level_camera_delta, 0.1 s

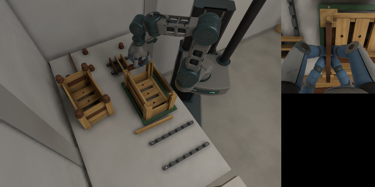R -4 795 674, 0 100 0, -29 0 -96, 12, tips 0 -15 156, 16 0 156, 0 16 156, -15 0 156. Base. Camera 979, 1 86 51, 100 -1 0

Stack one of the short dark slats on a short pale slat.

R500504500500500500488t500521487i466500475m501466475r532500478 B500500500
